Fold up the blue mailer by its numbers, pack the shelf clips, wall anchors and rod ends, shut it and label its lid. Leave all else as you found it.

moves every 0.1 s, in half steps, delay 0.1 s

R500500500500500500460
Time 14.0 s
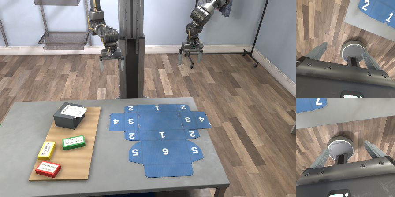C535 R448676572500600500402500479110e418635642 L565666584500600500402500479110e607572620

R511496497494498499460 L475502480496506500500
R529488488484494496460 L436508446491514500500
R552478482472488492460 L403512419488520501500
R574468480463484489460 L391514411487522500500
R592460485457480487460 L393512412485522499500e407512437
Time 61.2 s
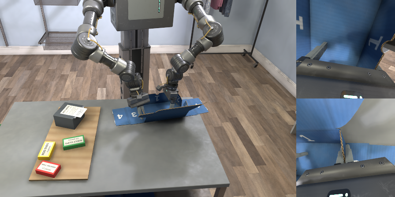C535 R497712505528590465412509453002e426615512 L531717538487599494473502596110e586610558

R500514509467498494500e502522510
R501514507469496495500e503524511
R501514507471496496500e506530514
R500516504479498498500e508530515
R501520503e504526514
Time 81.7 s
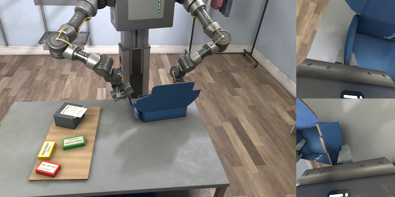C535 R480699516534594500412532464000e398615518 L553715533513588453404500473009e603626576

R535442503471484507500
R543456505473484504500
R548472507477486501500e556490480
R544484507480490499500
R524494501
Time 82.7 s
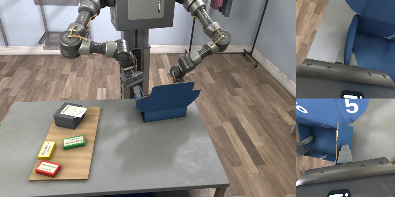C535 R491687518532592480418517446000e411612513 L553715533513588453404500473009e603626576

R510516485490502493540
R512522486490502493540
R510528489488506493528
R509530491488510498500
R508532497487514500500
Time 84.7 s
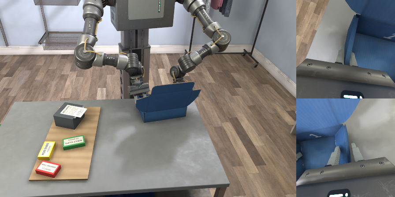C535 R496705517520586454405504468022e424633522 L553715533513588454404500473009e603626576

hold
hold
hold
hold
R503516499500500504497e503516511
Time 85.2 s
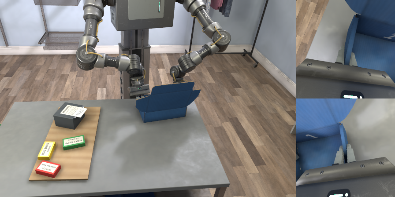C535 R495705517518586453405503470010e425634523 L553715533513588454404500473009e603626576

R501530498499504506500e508532524
R500544500499504506500e497536528
R500556500503504504500e485524519
R502550501e486508509 L502510496496502498500
R502546501 L503508495
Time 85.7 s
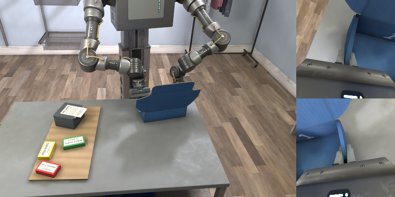C535 R495711516513586451403500474010e425640528 L553715533514588454404500473009e603626576

R502540501 L503510495496504500500
R503534499 L503514495
R503532499 L503520495
R503530499 L503522495496502498500
L503524495
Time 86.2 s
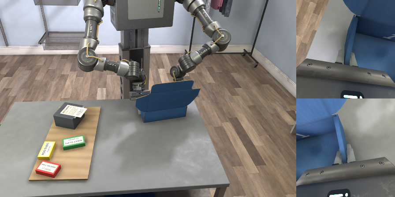C535 R495714517513587452403500474010e424639527 L553715533513588453404500473009e603626576

hold
hold
hold
hold
R504526497498500499540 L503524495496502498540
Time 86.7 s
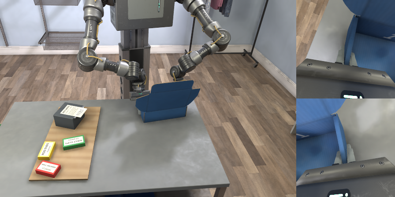C535 R495715517513587452403500474009e424639528 L553715533513588453404500473009e603626576

R504526497498500499540 L503524495496502498540
R504526497498500499540 L503524495496502498540
R502524496498500499540 L503522495496502498533
R502522496496500500538 L504522493
Le497498496
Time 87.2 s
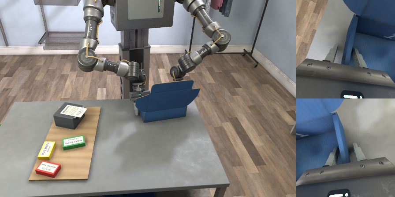C535 R495715517513588454403501474059e424640528 L552715533513588455404500474052e603626576

hold
hold
R503514495494498499500 L504516493494502499500
R502482492495490493500 L504484493491508504500
R502442492496480486500e456448463 L503448495490516511500e552452505
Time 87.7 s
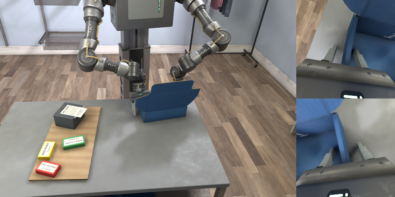C535 R495715517514588456404502472069e423639527 L552715533511588454403499475052e604625576

R497402496500464482500e429422451 L503410499492532516500e578418514
R489388508505452482500e409410459 L502394513495544518500e590406527
R460410504507440488500e373416483 L521406525493554512500
R433440490502434492500e353424508 L543424530488558505500
R405462470497430496500 L570442530480558496500
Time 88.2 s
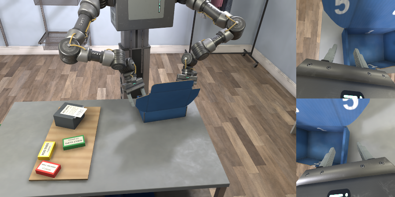C535 R488694516540587470424513437069e399620520 L557693536484585450401489511052e626606586

R386470455493428496500 L586450525474560493500
R377476442492430498500 L583456510473560499500
R376482430493432501500 L567454488476562508500
R384492416493438517500 L545458463484562521500
R389500403495442531500e510444473 L529462445493562530500
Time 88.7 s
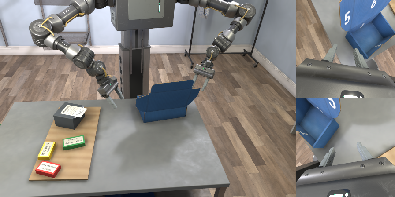C535 R459688502549587491471507405069e372603528 L574681537455574449420493560052e642596610

R395504395494450537500e537450456 L518462435498562538500
R394504388494456537500 L516460431500562538500
R396502389495460536500 L516456431500562538500
R402500394496462534500 L514456435500556534500
R407502399496460534500 L509468453500540525500
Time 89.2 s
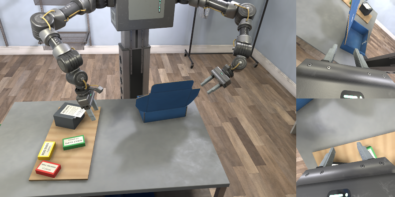C535 R433688475523597501508499400069e384593518 L579671520417553482466476591052e632594590

R410506405495458536500 L504486480
R422532416495464531500
R439566432496478520500
R463566458e588550483
R483538480497498505500e540522492
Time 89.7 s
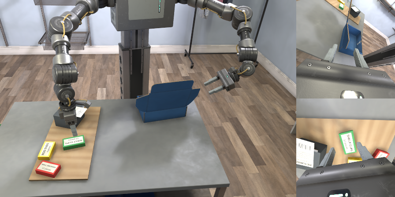C535 R416697457505600502531501405069e407598509 L580669518413549489474474593052e628595584

Re508504497
hold
hold
hold
hold
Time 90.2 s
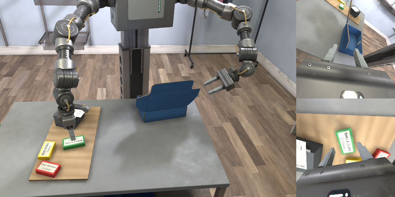C535 R416699456503600501531500405069e408599509 L579669518413549489474474593052e628595584

hold
R499500502 L499498502
hold
hold
hold
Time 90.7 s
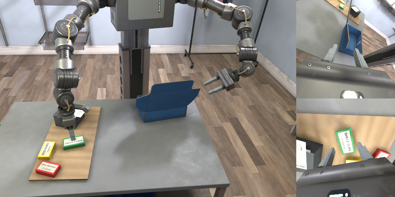C535 R416699456503600501531500405069e407599509 L579669518413549489474474593052e628595584

hold
R497528501500498500503
R496554500
R495572502
R498566499e564568511
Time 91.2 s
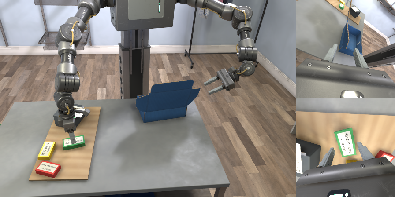C535 R415707456503600501532500405072e414606510 L579669518413549489474474593052e628595584

R500542500e545548510 L500500500
R501518498e522522505
hold
hold
hold
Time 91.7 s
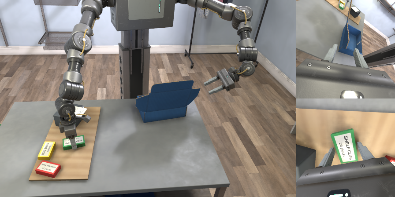C535 R415713456503600501532500405072e420612511 L579669518413549489474474593052e628595584

hold
R500498500
hold
hold
R499498502
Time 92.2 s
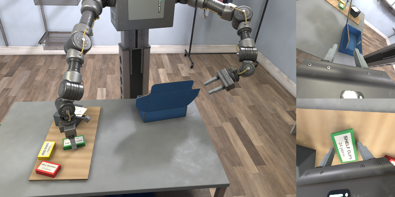C535 R415712456503600501532500405072e419612511 L579669518413549489474474593052e628595584

hold
hold
hold
R502500501500500500497
hold
R500500500
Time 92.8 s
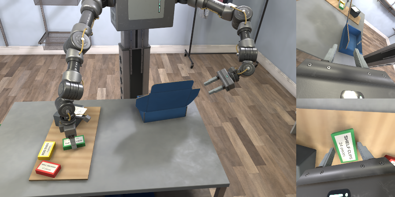C535 R415712456503600501532500405069e419612511 L579669518413549489474474593052e628595584

R500500500500500500497
R500500500
R500500500500500500497
hold
R500500500500500500497
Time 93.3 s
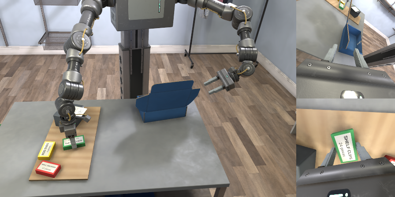C535 R415712456503600501532500405063e419612511 L579669518413549489474474593052e628595584

hold
R499500502500500500497
hold
R499500502500500500497
R500500500
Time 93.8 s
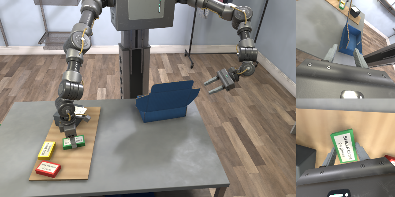C535 R415712456503600501532500405057e419612511 L579669518413549489474474593052e628595584

hold
R500476500
R500434500
R502392501
R506380510
R525400529501506494500
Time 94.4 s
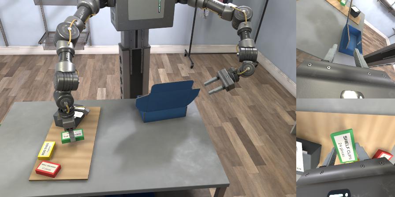C535 R415696457503600501532500405057e404597510 L579669518413549489474474593052e628595584

R552434557504518484500
R576468583507530474500e409484536
R592490600507538470500e410506545
R599500611506540467500e422522545
R602502615506540467500e433530546
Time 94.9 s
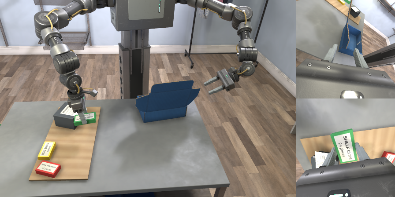C535 R433687476522598500508499400057e383593518 L579669518413549489474474593052e628595584

R607502615507540465500e442532546
R606504612507540465500
R610504613509542466500
R613502603508542468500
R620504593509542478500
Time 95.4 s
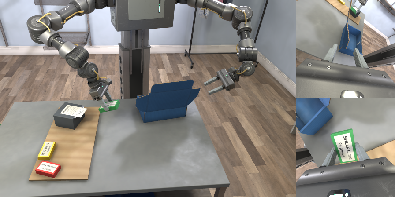C535 R459688502546588493474506404057e373602527 L579669518413549489474474593052e628595584

R625506580514540496500e575548465
R630506566516538508500e626540438
R634506555518538514500e663528428
R636506551518538517500e686524435
R635506549517538518500e701518450
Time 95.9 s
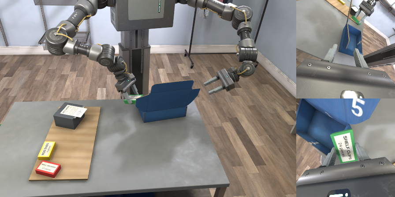C535 R491689518539591489444515419057e404612514 L579669518413549489474474593052e628595584

R632504549517538518500e707510472
R629504548517540518500e703502492
R612520541517542518500e676508514
R579552530515540519500e635526531
R543580518512538520500e595540539
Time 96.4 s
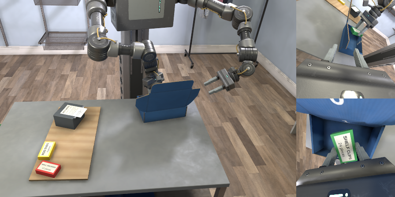C535 R520694529521598493418514445057e449615514 L580669518413549489474474593052e628595584

R516592508510534519500e567544540
R502586501509528518500
R497574501507522517500
R499554502506516514500
R502526501
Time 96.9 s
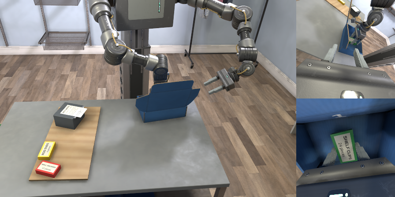C535 R522714530504600497406503465057e463624523 L579669518413549489474474593052e628595584

hold
hold
hold
R498502499498500499540
R498502499498500499540
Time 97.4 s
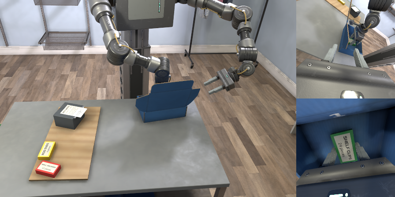C535 R522715530503600497406502466060e464624524 L579669518413549489474474593052e628595584

R500500500500500500538
R500498500
hold
hold
R500492500499498497500
R500458500495488488500
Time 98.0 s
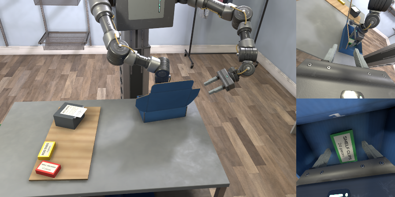C535 R522715530503600497406502466098e463624523 L579669518413549489474474593052e628595584

R496418498492476477500
R487384495489464474500e423444444
R471380491488462476500
R433404476484480483500e401440452
R393442462481500488500e382446462
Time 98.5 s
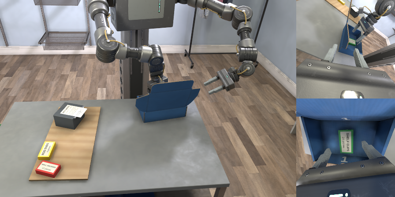C535 R518692528522597492418514445098e445613512 L579669518413549489474474593052e628595584

R366468454481514492500e366456475
R364474453483516493500e360472491
R362474452485516494500e352478506
R366474450485516494500e345478520
R369476444485514494500e339484539
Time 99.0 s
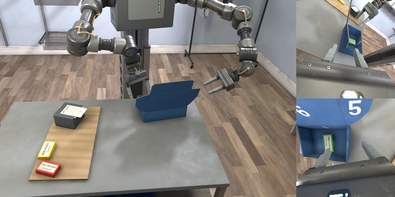C535 R487684517527593475413512452098e410605510 L579669518413549489474474593052e628595584

R372474435487514495500e338484555
R378476422488516498500e359476557
R387472406489520499500
R399474397492526503500
R407474385494530503500
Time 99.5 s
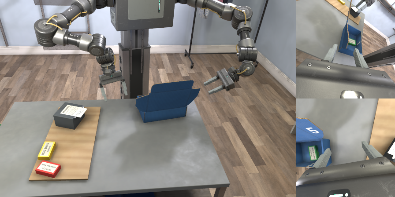C535 R457677498524589462407510464098e378598523 L579669518413549489474474593052e628595584

R415476383495528504500
R417476379498526504500
R417474379498526504500
R416476381498526504500e501474494
R418476382495526504500
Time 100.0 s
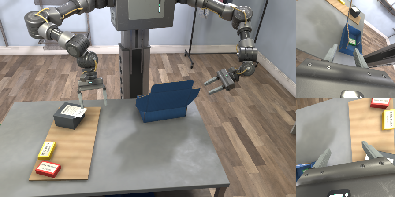C535 R435671469512589455401506486098e373592525 L579669518413549489474474593052e628595584

R419474380495524504500
R420476381497524505500
R419474380497524505500
R419476380497526505500
R420476381495524504500
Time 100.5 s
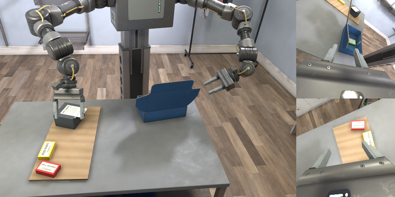C535 R415665440499588452400503507098e380589519 L579669518413549489474474593052e628595584

R432480398496522503500
R443482416498518504500
R452484427498516504500
R467488446498510504500
hold
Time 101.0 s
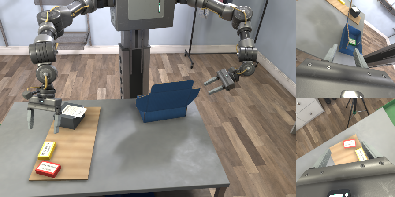C535 R399661418490587452403501523098e400588510 L579669518413549489474474593052e628595584

hold
hold
R499500502
hold
hold
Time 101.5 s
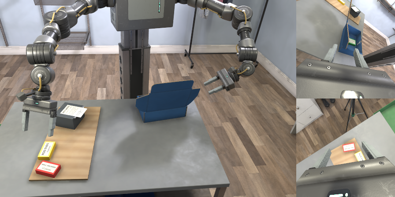C535 R398660416488587452403500524098e401588509 L579669518413549489474474593052e628595584

R503500499
hold
R502500501
hold
hold
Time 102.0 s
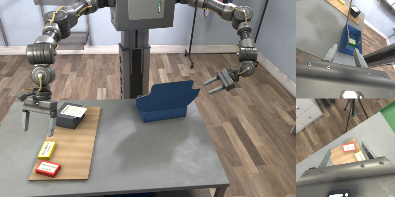C535 R398660416488587452403500524098e401588509 L579669518413549489474474593052e628595584

hold
R500502500
R500506500
R500512500e498506499 L500498500e505500503
R500518500e497514501 Le506502506
R500522500e497522501 Le510506507
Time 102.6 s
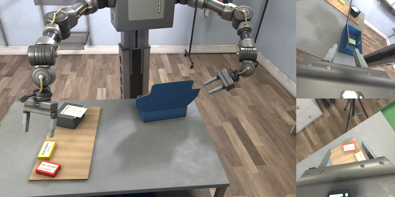C535 R398663416488587452403500524098e401590509 L579670518413549489474474593052e629596585

R500524500e499528502 Le508508506
R500532500e500534500 Le510512507
R500538500e500538500 L500496500e511512510
R500542500e500542500 Le511514510
R500542500e497542501 Le511516510
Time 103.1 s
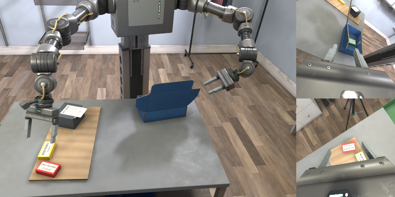C535 R399671416488587452403500524098e401598509 L579669518413549489474474593052e631598587

R499546502e497546501 Le509518509
R500546500e499548502 Le511520510
R500546500e500548500 Le509518509
R500546500e500548500 Le509520509
R500546500e500546500 Le508520511
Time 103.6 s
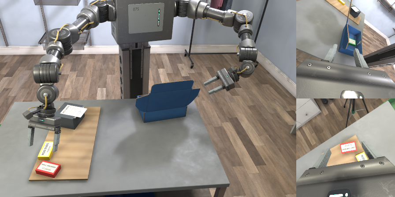C535 R398683416488587452403500524098e401610509 L579669518413549489474474593052e633603589

R500546500e500546500 Le506522510
R500542500e500542500 L500500500e505520507
R502538501e500540500 Le503518506
R500536500e499536502 Le503516506
R500532500e503532499
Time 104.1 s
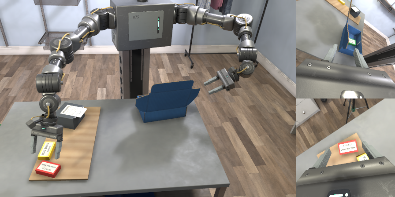C535 R399693416488587452403500524098e401620509 L579669518413549489474474593052e635607591

R500526500e500526500 Le503514504
R500520500e502520501 L500500500
R499516502e497516501
R500508500
hold
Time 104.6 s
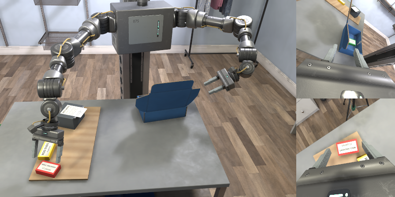C535 R398698416488587452403500524098e401625509 L579669518413549489474474593052e635610592

hold
hold
hold
R500530500499502502500
R498558499
R498576499
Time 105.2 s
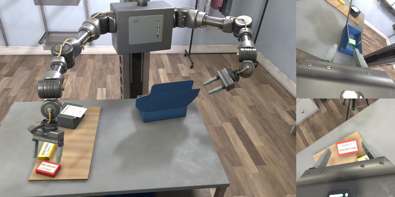C535 R399701416488587452403500525098e404628509 L579669518413549489474474593052e635610592

R498570499
R499544502
R499516502 L501500503
hold
R500500500
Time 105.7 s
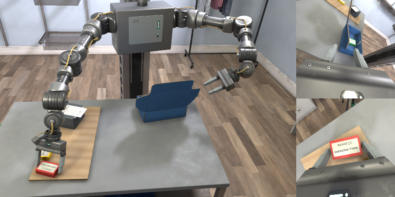C535 R398712416487587452403500525098e409634508 L579669518413549489474474593052e635610592

hold
hold
hold
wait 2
R497500501
hold
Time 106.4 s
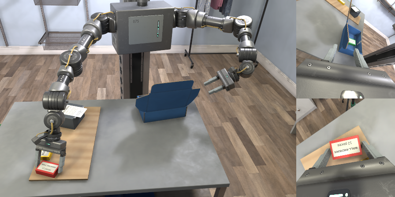C535 R398712416487587452403500525098e410634508 L579669518413549489474474593052e635610592

hold
hold
R500500500500502500497
hold
hold
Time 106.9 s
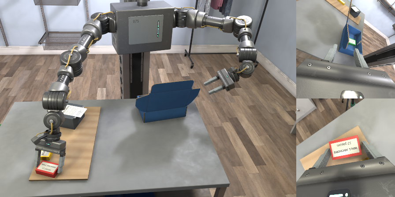C535 R398712415487587452403500526095e410634508 L579669518413549489474474593052e635610592

R499500502500500500497
hold
R500500500500500500497
hold
R502498501500500500497
